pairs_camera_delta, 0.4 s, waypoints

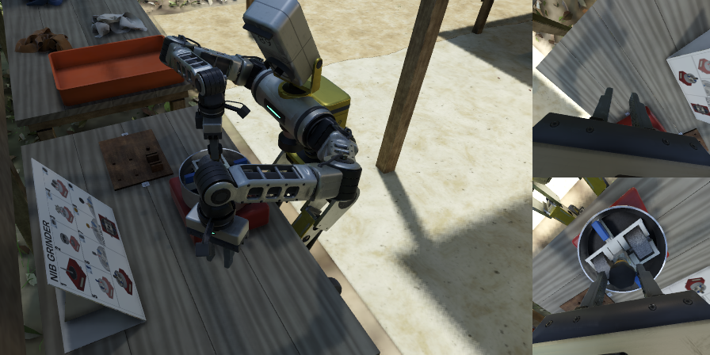R -143 -82 1176, -3 73 68, 7 68 -73, 52. L -96 165 865, -4 74 68, -91 -30 27, 30. Base. Camera 990, 3 -74 -68

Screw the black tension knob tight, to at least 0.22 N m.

R: position x=+0 y=+0 z=+0 rotation rx=-0.2 ry=+2.3 rz=+2.1 grip=-15 | L: position x=+0 y=+0 z=+0 rotation rx=+0.2 ry=+0.2 rz=+0.1 | base forward=+0 left=+0 turn_left=+0.0
